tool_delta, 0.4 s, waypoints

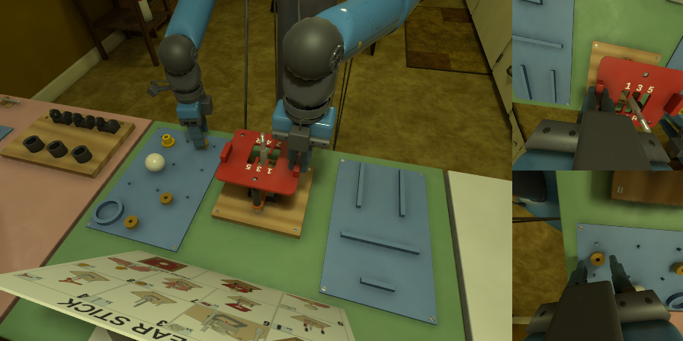R -174 515 546, 0 100 0, -3 0 -100, 44. L 58 414 354, -1 100 1, -96 -2 29, 12. Base. Camera 558, -4 77 63, 100 6 0

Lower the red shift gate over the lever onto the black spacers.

R500500500 L500501507499500500489
